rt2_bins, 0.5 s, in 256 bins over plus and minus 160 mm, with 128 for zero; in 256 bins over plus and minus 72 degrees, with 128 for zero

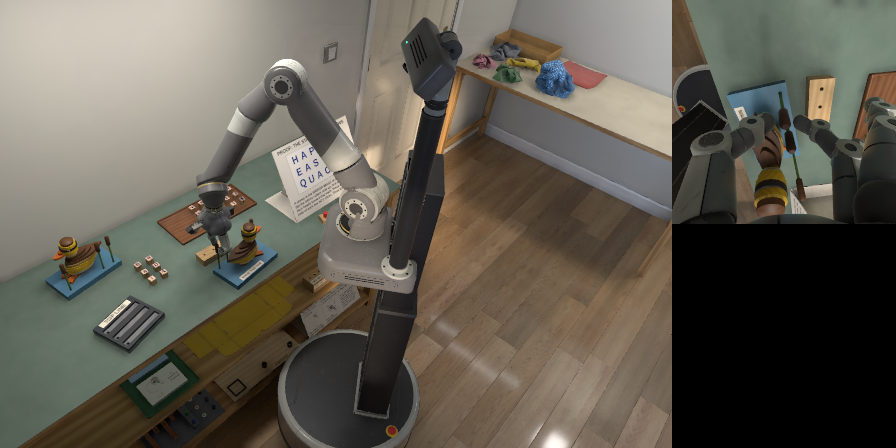R 523 -20 956, 3 -8 -100, 74 -67 8, 22, tips 0 -24 175, 30 104 172, 0 22 178, -30 102 173. Base. Camera 59 1168 2202, 5 -74 -67, -99 -14 8

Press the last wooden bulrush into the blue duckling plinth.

0 128 127 136 128 128 128 209 128 128 128 128 137 120 128 127 128 128 138 119 128 128 128
